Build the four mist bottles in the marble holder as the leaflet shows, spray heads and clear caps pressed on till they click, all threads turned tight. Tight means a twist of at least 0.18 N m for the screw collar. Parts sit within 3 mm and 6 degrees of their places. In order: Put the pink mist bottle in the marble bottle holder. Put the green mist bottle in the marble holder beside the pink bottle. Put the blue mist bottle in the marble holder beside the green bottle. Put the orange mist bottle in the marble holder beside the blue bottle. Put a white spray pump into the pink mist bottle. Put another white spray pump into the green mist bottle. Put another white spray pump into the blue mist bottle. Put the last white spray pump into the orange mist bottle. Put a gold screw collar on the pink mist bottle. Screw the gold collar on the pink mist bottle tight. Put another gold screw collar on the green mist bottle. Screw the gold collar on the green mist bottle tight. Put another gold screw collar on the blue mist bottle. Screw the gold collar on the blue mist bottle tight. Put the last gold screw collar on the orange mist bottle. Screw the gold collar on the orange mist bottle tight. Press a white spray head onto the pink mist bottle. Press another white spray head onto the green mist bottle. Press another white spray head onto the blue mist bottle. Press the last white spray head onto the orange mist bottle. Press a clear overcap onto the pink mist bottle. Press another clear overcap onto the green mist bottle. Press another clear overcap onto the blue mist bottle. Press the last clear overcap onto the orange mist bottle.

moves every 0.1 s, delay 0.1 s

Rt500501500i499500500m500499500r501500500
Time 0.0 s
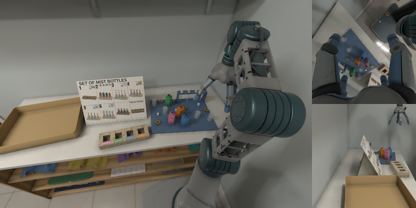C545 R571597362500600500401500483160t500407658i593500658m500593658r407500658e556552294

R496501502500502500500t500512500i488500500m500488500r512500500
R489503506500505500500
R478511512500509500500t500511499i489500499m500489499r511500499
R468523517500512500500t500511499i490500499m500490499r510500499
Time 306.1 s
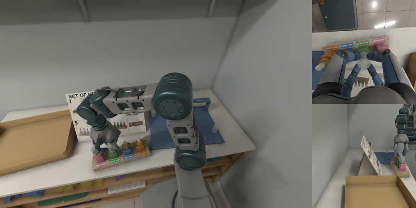C545 R444645325499600499422500563029t500477657i524500657m500525657r476500656e511556312

R500501501
hold
hold
R500500500
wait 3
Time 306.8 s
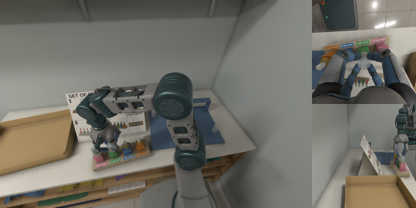C545 R445644325500600498422501563031t500475657i525500657m500526657r474500657e512556311

Rt500508497i487500495m500487495r512500495
Rt500501499i498500499m500498499r502500499
Rt500498500i502500500m500502500r498500500
Rt500496500i504500500m500504500r496500500
Rt500492500i508500500m500508500r492500500
Rt500491500i509500500m500509500r491500500
Rt500494500i506500500m500505500r495500500
hold
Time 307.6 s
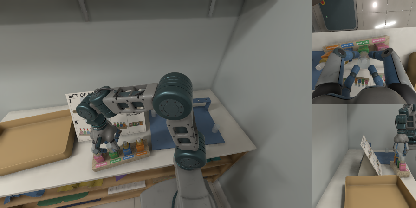C545 R445644325500600498422501563048t500467657i533500657m500534657r466500657e512556311

R500496501
R501487502
R506479509
R516476524
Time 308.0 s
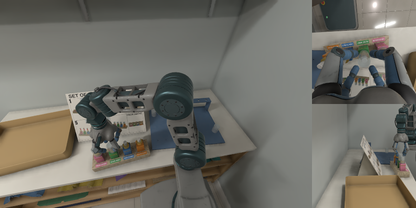C545 R445641326500600498422501563050t500466657i534500658m500535657r466500657e514555311

R525478537
R528479542
R529479543
R530479546
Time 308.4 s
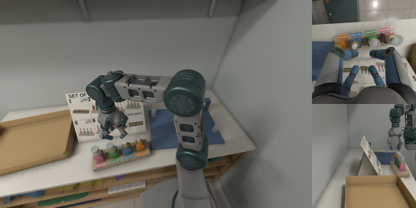C545 R454632338499600498422500563050t500466657i534500658m500535657r466500657e520554313

R532479549
R533480551
R534481552501500499500
R535483553
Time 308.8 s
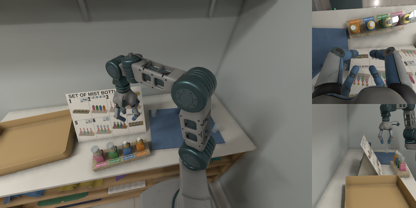C545 R470622362499600498422501563050t500466657i534500658m500535657r466500657e527555319

R535484554
R536485555
R533487552501501500500e497506522
R528489544e490504517
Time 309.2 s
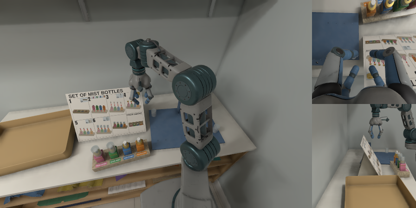C545 R486616384500600499422501563050t500466657i534500658m500535657r466500657e527557328

R523490539501500500500e489506518
R519500533e495509520
R514525524e502507515
R508547514
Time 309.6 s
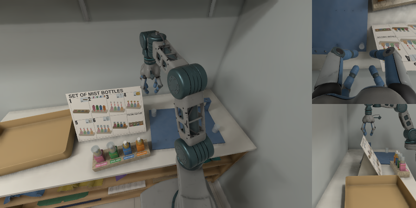C545 R496615400500600500422500563050t500466657i534500657m500535657r466500657e525560335

R503555505
R499556500
R498554499
R499550499
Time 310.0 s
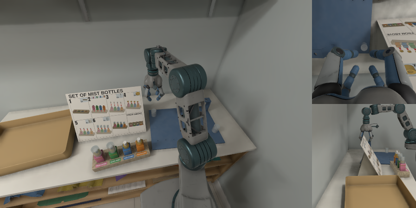C545 R497638402500600499422501563050t500465657i534500657m500535657r466500657e525562338

R500540499
R499530499
R500519499
R500512499
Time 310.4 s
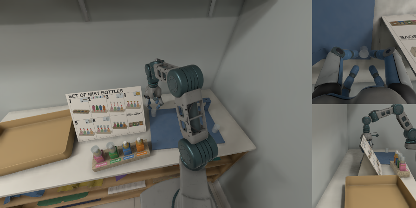C545 R497654402500600500422500563050t500465657i534500657m500535657r466500657e524564340

R500506500
R500504500
hold
hold
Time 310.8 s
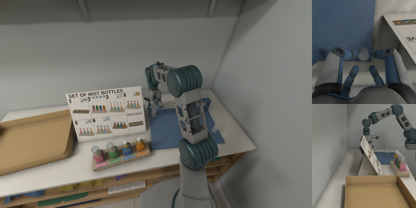C545 R497657402500600500422500563050t500465657i534500657m500535657r466500657e524564341

hold
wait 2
R500507500
R500514500
R500518500
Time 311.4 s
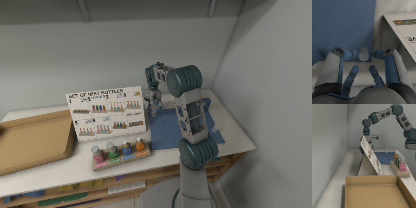C545 R497659402500600500422500563050t500465657i534500657m500535657r466500657e524565342

R500517500
R500514499
R500510500
R500505500
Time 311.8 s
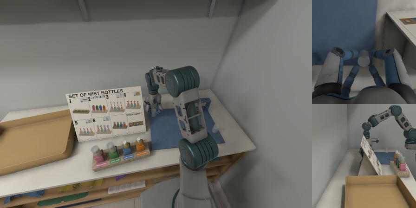C545 R497665402500600500422500563050t500465657i534500657m500535657r466500657e523566344

hold
hold
hold
Rt500511500i488500500m500489500r511500500
hold
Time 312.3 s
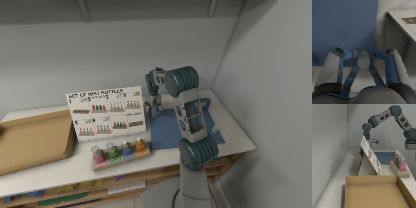C545 R497666402500600500422500563049t500466657i534500658m500534657r466500657e523567344

Rt500512500i488500500m500488500r511500500
Rt500502499i497500499m500497499r502500499
Rt500505497i490500495m500491496r509500496
Rt500510494i482500490m500483491r517500491
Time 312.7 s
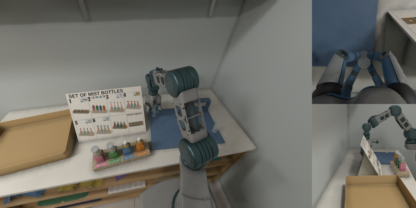C545 R497666402500600500422500563032t500475658i525500658m500526658r474500657e523567344

Rt500513494i480500489m500480490r520500490
Ri481500490
R500493500t500511495
R500482500
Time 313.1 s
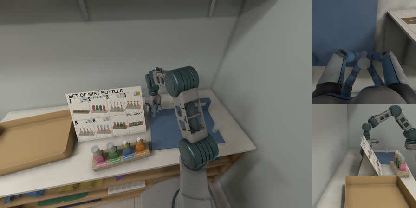C545 R497666402500600500422500563029t500476656i524500657m500525657r475500656e523567344

R500467498
R500454496
R500447494
R500445490
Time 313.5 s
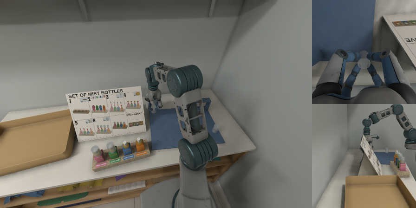C545 R497650401500600501422500563029t500476656i524500657m500525657r475500656e525561337

R500444485
R499443479
R499443471
R499446462
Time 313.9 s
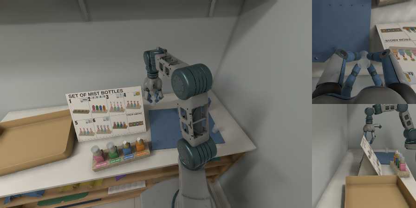C545 R497627393500600501422499563029t500476656i524500657m500525657r475500656e528556326

R498451453
R498457447e518493465
R498465442
R499471438
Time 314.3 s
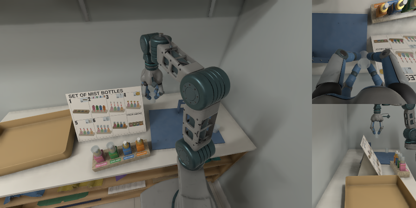C545 R496607373499600501422499563029t500476656i524500657m500525657r475500656e536552310

R495474436
R489474437
R482471443
R471468450
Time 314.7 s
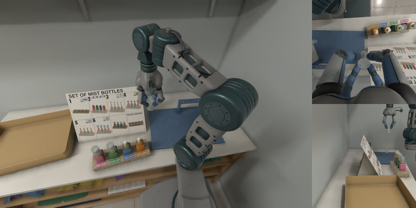C545 R493595347500600502422499563029t500476656i524500657m500525657r475500656e541553298

R458471460
R447479473
R447501483
R455531489
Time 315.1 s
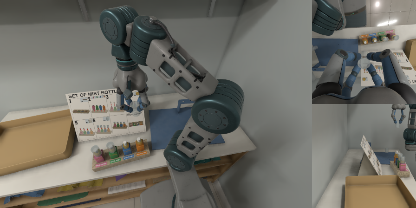C545 R474584333500600501422500563029t500476656i524500657m500525657r475500656e529552301

R470551492
R482556495
R490556498
R494555499
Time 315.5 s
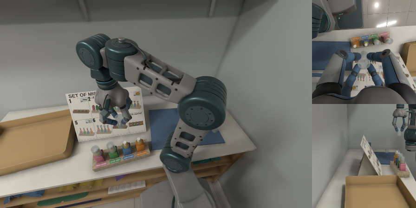C545 R463605330501600500422501563029t500476656i524500657m500525657r475500656e528552301

R497550499
R498541499
R500530500
R500520500
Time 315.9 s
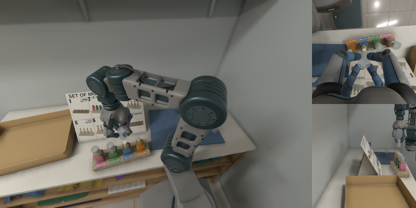C545 R461624330501600500422501563029t500476656i524500657m500525657r475500656e527552302

R500512500
R500507500
R500504500
hold
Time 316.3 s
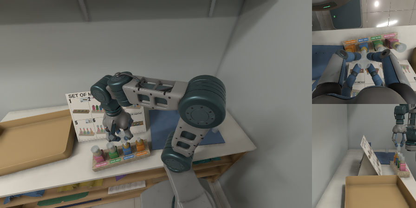C545 R461629330500600500422500563029t500476656i524500657m500525657r475500656e527552302

hold
hold
Ri482500491m499481490
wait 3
R500509500
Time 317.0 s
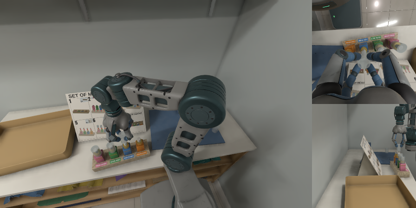C545 R461629330500600500422500563029t500476656i524500657m500524657r475500656e527552302

R501518500500500501500
R500521500
R500519500
R500515499
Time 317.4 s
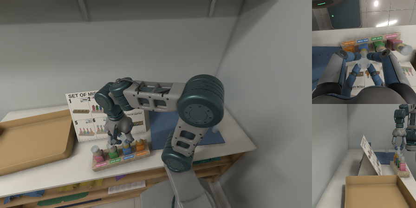C545 R461637330499600500422500563029t500476656i524500657m500524657r475500656e526552303

R501512500
R500511500
R500511500
R500510500
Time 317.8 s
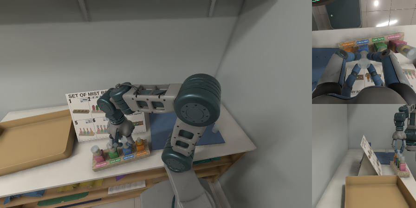C545 R461642329499600500422500563029t500476656i524500657m500524657r475500656e524552304

R500509500
R500509500
R500509500
R500508500
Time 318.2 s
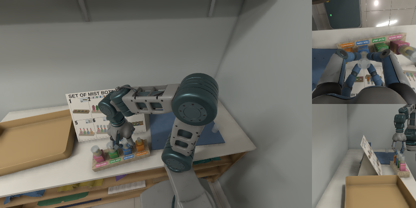C545 R461645330499600500422499563029t500476656i524500656m500524656r476500656e523552304

hold
R500504500
R500500501
R500500501
hold
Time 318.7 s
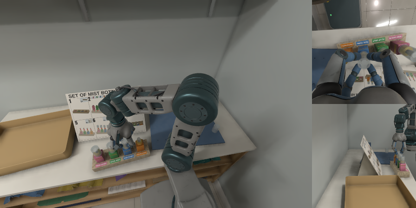C545 R461644330499600500422499563029t500476656i524500656m500524656r476500656e524552304

hold
Rt500506498i490500496m500490496r509500496
Rt500500499i499500500m500499500r500500499
Rt500498500i502500500m500502500r498500500
Rt500496500i504500500m500504500r496500500
Rt500493501i508500500m500507500r493500501
Rt500492501i509500500m500508500r493500501
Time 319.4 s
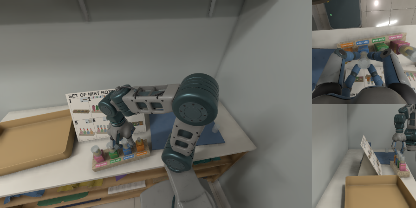C545 R462645330499600500422499563039t500471657i528500657m500529656r471500656e524552304

Rt500495501i506500501m500505501
hold
R500494500t500499500
R500483500
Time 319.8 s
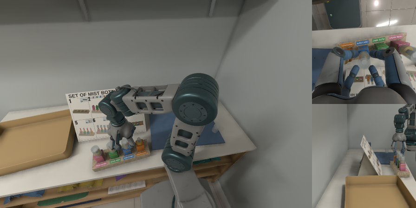C545 R462644330499600500422499563049t500466657i535500658m500534657r466500657e524552304

R510478503e516500500
R526481510
R540489516
R546498518
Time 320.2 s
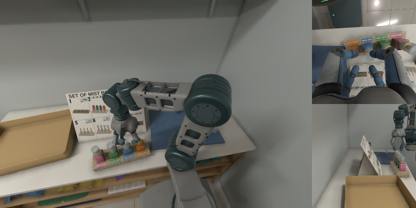C545 R471636333499600500422499563049t500466657i535500658m500534657r466500657e534552302

R549504519
R553506521
R556507522
R558508522
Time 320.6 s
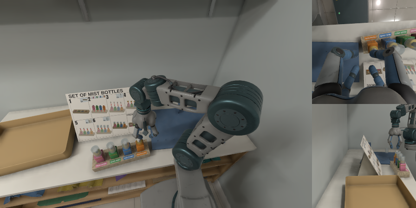C545 R493638342498600500422499563049t500466657i535500658m500534657r466500657e547554297

R560507522
R560507521
R561507520
R561508519
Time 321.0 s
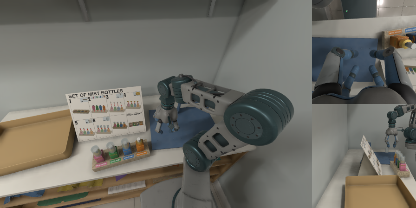C545 R519642350498600500422499563049t500466657i535500658m500534657r466500657e555554291

R561508518
R561507517
R562507516
R562507515
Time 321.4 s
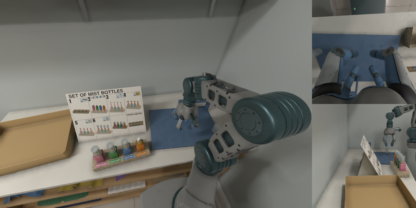C545 R546645357498600500422499563049t500466657i535500658m500534657r466500657e558552292

R562507514
R560507513
R557507512
R554507511
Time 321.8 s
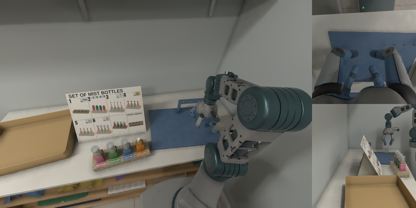C545 R571648362498600499422499563049t500466657i535500658m500534657r466500657e563552298

R551506511
R549506510
R542508508
R530512506
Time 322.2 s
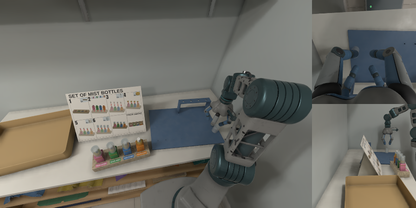C545 R592651365499600500422499563049t500466657i535500658m500534657r466500657e571554305

R518513504
R508511503
R502508501
R500506500500500499500
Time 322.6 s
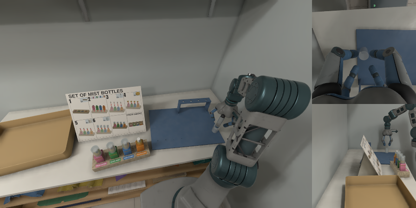C545 R597656366499600500422499563049t500466657i535500658m500534657r466500657e574555309

hold
hold
hold
hold
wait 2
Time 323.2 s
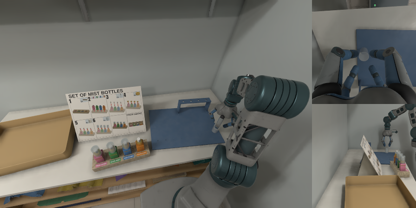C545 R597656366500600500422500563049t500466657i535500658m500534657r466500657e574555309

R500507500
R500515500
R500518500
R500517500
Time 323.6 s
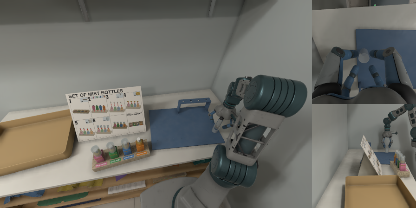C545 R597661366500600500422500563049t500466657i535500658m500534657r466500657e575556311

R499515500
R500511500
R500505500
R500501500
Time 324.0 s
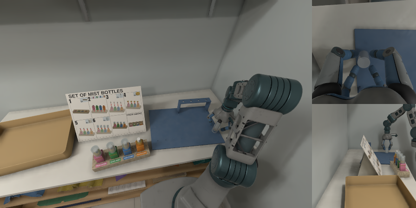C545 R597666366500600500422500563049t500466657i535500658m500534657r466500657e576557314

hold
hold
Rt500511500i487500499m500488500r511500500
hold
Rt500512500i487500500m500488500r511500500
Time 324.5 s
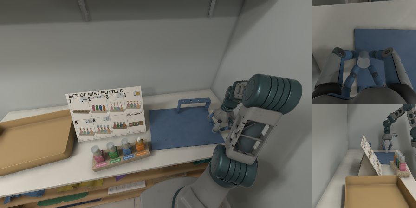C545 R597666367500600500422500563034t500474657i526500657m500526658r473500657e576557314

Rt500502499i497500499m500497498r502500499
Rt500506496i490500494m500489494r510500495
Rt500511494i482500490m500481490r518500491
Rt500513494i480500490m500479490r520500490
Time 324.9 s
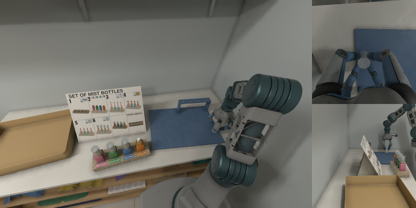C545 R597666367500600500422500563030t500475657i524500657m500524657r475500657e576557314

Rm500480490
R499494500
R496482499
R485475496
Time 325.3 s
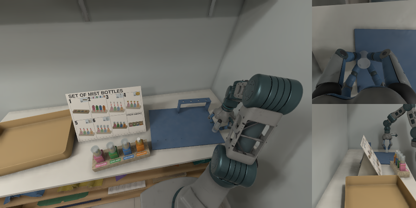C545 R597663366500600500422500563029t500476657i524500657m500524657r475500657e575556312

R467475492
R454479489e480492472
R448482487
R446483486
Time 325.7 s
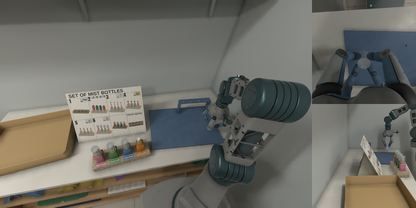C545 R582654363500600500422500563029t500476657i524500657m500524657r475500657e569553304

R442483486
R438482484
R436482483
R436482482
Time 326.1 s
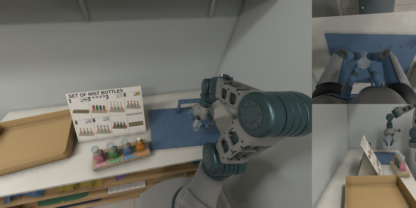C545 R554646356500600501422500563029t500476657i524500657m500524657r475500657e560553290

R436482482
R435481482
R435481482
R436482481
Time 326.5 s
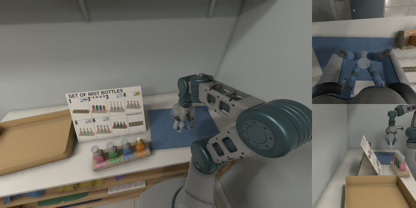C545 R527638349500600501422500563029t500476657i524500657m500524657r475500657e558555286

R437482480e492501514
R439482481
R443484482
R445485483
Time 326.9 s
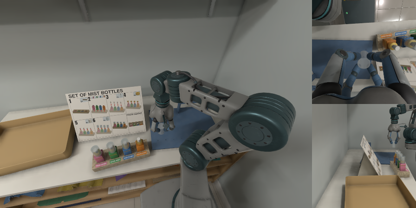C545 R504631342500600500422500563029t500476657i524500657m500524657r475500657e555555290

R447485484
R454489485
R463496488
R475502492
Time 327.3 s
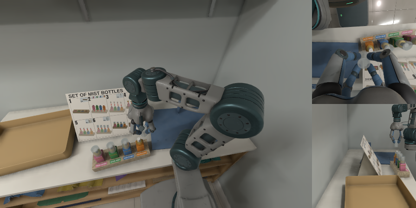C545 R482626335500600500422500563029t500476657i524500657m500524657r475500657e543554298

R488507496
R496508499
R499507500
R500504500500500500500
